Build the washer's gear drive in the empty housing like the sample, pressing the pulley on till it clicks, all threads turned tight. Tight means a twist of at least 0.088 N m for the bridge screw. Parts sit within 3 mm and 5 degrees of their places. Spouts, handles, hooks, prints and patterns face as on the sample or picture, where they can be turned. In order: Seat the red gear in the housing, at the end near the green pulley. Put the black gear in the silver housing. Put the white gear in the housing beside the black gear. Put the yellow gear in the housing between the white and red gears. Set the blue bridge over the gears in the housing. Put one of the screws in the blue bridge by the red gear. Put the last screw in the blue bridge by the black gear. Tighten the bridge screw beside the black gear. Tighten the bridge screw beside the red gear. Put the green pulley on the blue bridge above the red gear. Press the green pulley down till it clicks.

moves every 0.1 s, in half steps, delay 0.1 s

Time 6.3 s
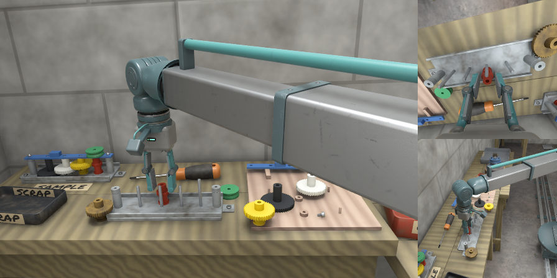C520 R468584414500600501402500520029e484528394

hold
hold
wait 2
R500500500500500500492
R500486500
R500462500
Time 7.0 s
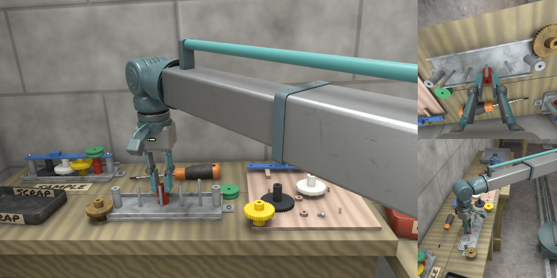C520 R468584414500600501402500520017e484528394

R502428501
R506396502
R514396500500516500500
R524424496500544500500
R532462492498570499500
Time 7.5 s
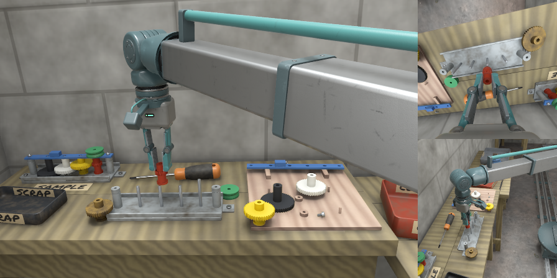C520 R469570414500600501402500522016e484515394

R538486489500586500500
R543498490500592500500
R546502487500594500500
R548502488500594500500
R546502487500594500500
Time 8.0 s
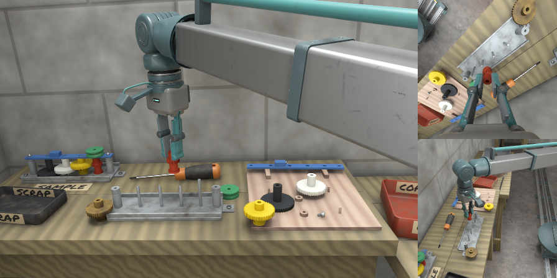C520 R477565412500600501430500571016e491511392

R544502488500592500500
R544504488500592500500
R537506491500582500500
R532508492500564500500
R520510494500540500500
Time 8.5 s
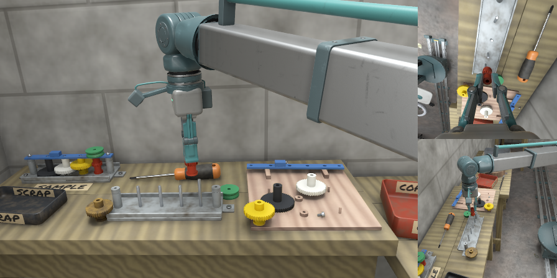C520 R486565410500600500488500599016e500512389

hold
R504504498500508500500
hold
hold
hold
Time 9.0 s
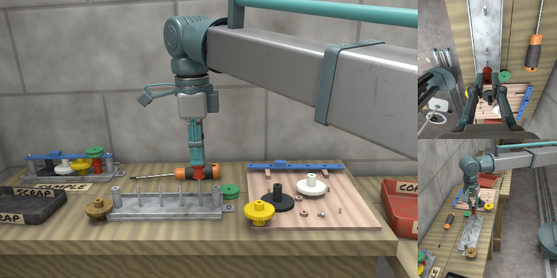C520 R489567409500600500506500600016e502513388

R500506500499500497500
R499512502
R499520502
R499526502
R502534501
R500540500
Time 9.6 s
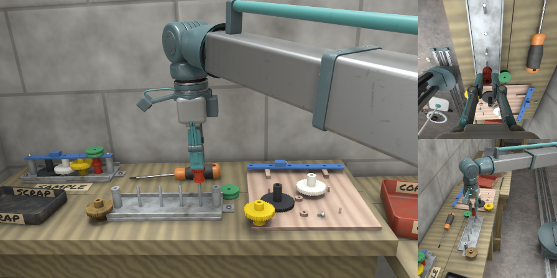C520 R489570409502600500506500600016e502515389

R500546500
R500548500
R500548500
R500544500
R500536500
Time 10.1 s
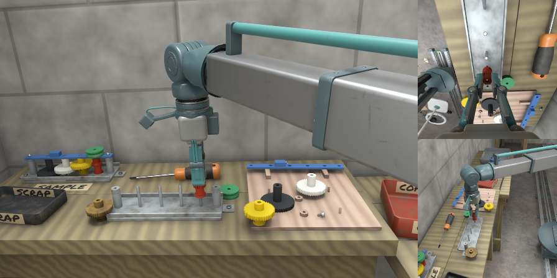C520 R489579409502600500506500600016e502523388

R500526500
R500514500
hold
hold
hold
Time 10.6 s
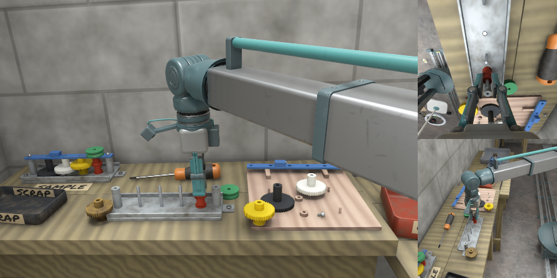C520 R489584409502600500506500600016e502528388

R500500500500500500513
hold
hold
hold
hold
hold
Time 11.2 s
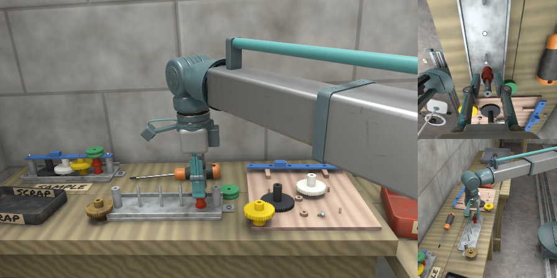C520 R489584409502600500506500600030e502528388

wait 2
R500476500500500500503
R503452499
R517430499
R536426500
R572446499
R602472497499500502500
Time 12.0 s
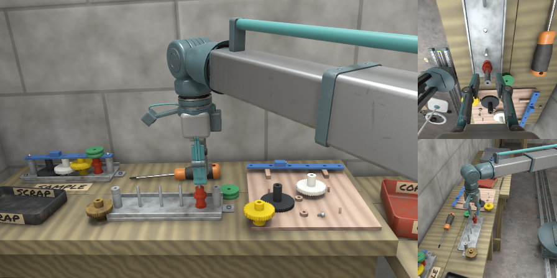C520 R491575409501600500506500600033e504520388

R626494496
R634504496
R634510496
R625514495502500501500
R598526497
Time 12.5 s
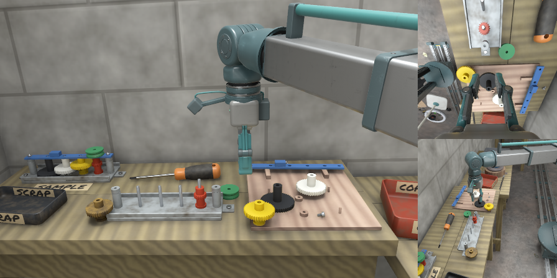C520 R515572408500600500506500600033e526517387

R566534498
R534530499500500500500
hold
hold
hold
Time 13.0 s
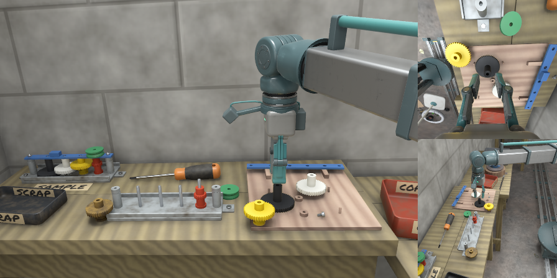C520 R529577408500600500506500600033e539522385

hold
R499516502
R499530502
R499540502
R499540502
R500528500
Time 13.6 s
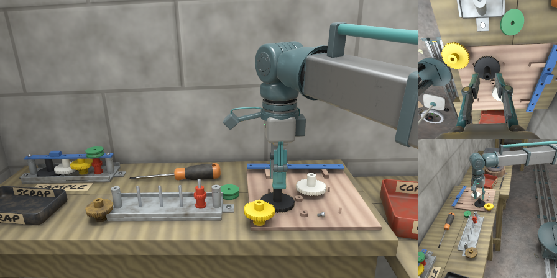C520 R528581408500600500506500600033e539525385

hold
hold
R500502500
hold
hold
R500500500500500500477
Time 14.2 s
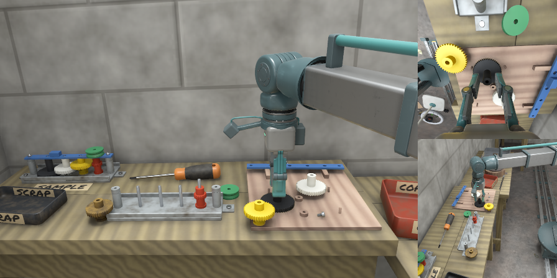C520 R528584408500600500506500600033e539528385

hold
hold
hold
hold
hold
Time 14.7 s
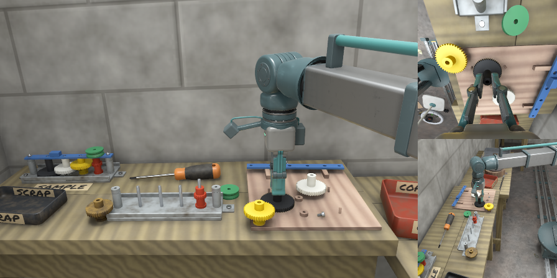C520 R528584408500600500506500600017e539529385

hold
hold
R500486500
R500460500
R496426499
R488396500
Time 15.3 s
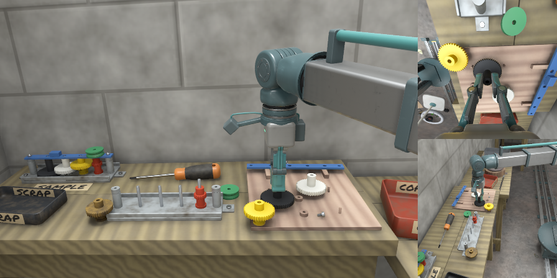C520 R528581408500600500506500600017e539527385

R460400500
R420430503
R382466505
R362490506
R355498506
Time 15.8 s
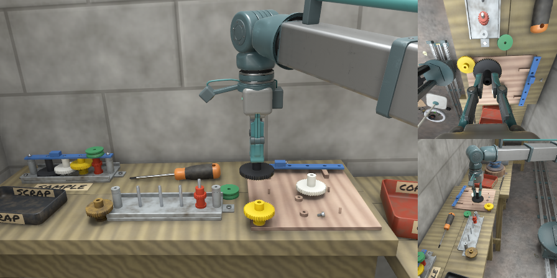C520 R515566409500600500506500600017e529512386

R355500506
R355500506
R354500505
R354500505
R354500505
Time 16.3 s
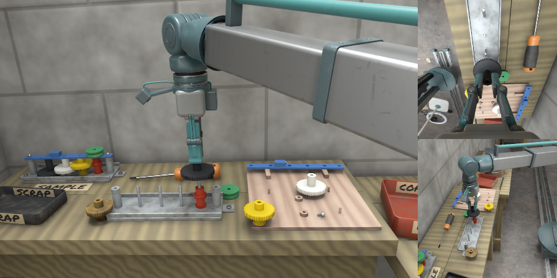C520 R485566410500600500506500600017e502512389

R362502506
R372504505
R400514504
R434526502
R467530500
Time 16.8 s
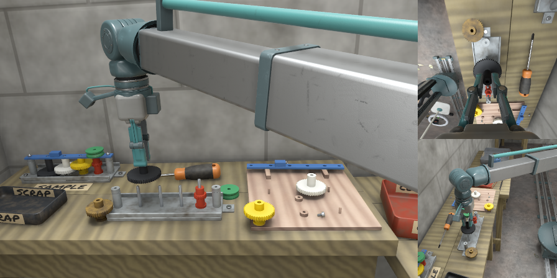C520 R459567411500600500506500600017e476512392

R488522500
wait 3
R500500500
hold
R500506500
R500514500498500499500
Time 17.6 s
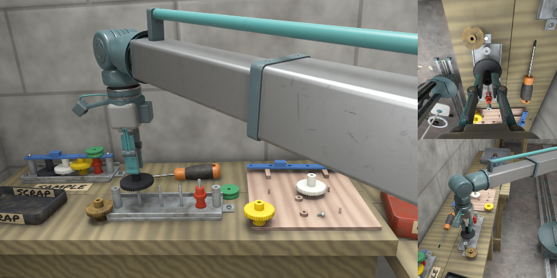C520 R456571411500600500506500600017e472516392

R500522500
R500528500
R500534500
R500540500
R500546500
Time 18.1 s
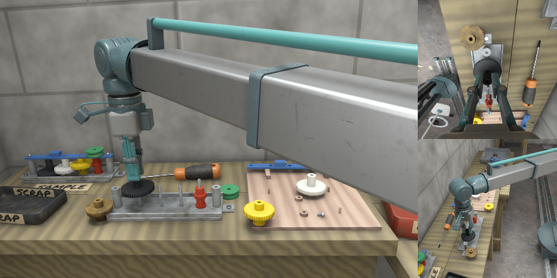C520 R456575411500600499506501600017e472520392

R500546500
R500538500
R500526500
R500514500
hold
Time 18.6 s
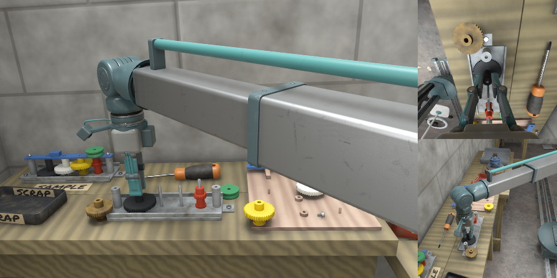C520 R456584411500600499506501600017e472528392

hold
hold
R500500500500500500513
hold
hold
hold
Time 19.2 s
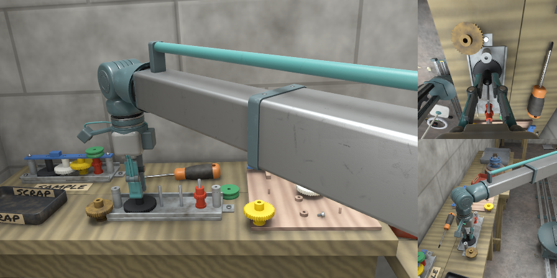C520 R456584411500600499506501600022e472528392

hold
hold
R500474500
R504448501
R521426501500500500503
R544422502500500500503
